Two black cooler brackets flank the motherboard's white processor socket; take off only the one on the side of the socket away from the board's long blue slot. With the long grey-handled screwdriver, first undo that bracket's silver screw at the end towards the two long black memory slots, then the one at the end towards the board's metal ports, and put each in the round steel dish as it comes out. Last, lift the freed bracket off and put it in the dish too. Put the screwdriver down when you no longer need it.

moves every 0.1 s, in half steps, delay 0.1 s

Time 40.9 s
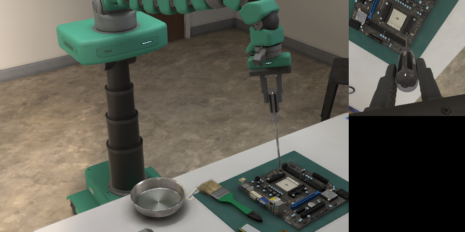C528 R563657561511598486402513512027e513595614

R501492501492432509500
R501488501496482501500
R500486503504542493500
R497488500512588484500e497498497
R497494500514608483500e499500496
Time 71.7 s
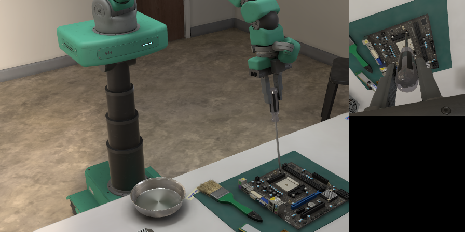C528 R563657561512598484581499558027e520584620

R499498499488392521500
R497500500486392520500
R496500499486394520500e494510492
R496498499486396520500
R499498499486394520500e497516492
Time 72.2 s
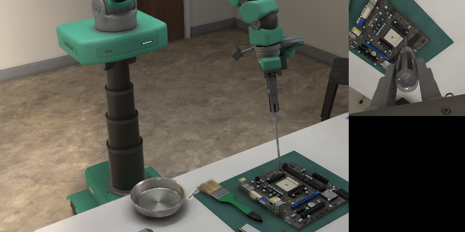C528 R563657561513598485493516598027e516583617

R499498499486392520500
R500498500483392520500
R500498500485392519500
R499498499485392519500
R500496500485396519500
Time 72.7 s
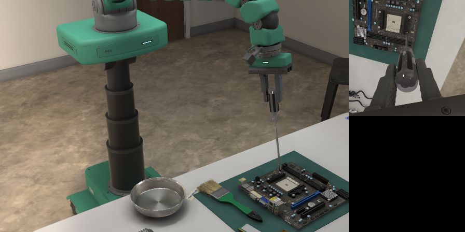C528 R563657561512598485412517544027e513588615

R499492501489432512500
R499486501
R494470506496504496500
R490454513496516490500
R483454517496520487500
